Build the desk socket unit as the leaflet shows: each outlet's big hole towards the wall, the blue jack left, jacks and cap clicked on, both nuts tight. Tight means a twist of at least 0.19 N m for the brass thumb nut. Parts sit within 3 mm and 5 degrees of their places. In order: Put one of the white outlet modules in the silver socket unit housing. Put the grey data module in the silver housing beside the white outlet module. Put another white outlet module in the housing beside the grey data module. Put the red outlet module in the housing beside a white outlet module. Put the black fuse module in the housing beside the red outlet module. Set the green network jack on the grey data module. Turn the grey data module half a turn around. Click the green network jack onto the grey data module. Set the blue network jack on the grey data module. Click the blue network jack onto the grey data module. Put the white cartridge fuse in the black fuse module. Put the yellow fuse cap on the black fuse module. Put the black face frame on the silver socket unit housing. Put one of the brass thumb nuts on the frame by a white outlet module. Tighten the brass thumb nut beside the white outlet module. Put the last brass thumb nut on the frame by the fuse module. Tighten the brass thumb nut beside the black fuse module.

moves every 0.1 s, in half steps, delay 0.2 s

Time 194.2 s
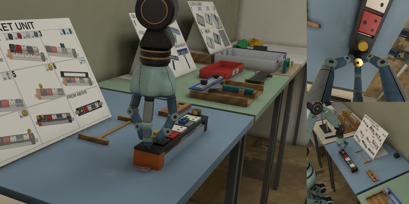C516 R502572437500600502578501437020t500482646i515509647m485509646e554441424

R500508500
R500508500m511495495
Rm510495495
R500500500t500509496i487493493m512494494
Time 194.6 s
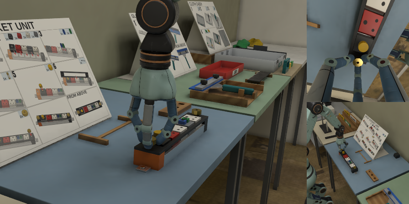C516 R502574437499600503578502437020t500481647i515509647m485509647e553441424

hold
R500500500
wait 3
Rt500506498i492496496m507497497
Rt500501500i499499500m501499500
Rt500498500i501501500m499501500
Rt500496500i503502500m497502500
hold
Rt500499500
Ri502501500m498501500
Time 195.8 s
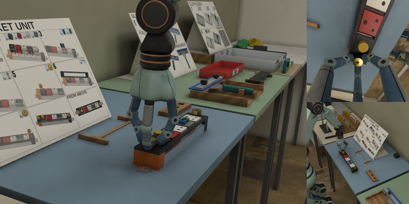C516 R502574437499600503578502437024t500479647i517510647m483509647e553441424

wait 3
R501496498
R501490498
R500484500498500499500
R497482500496500499500
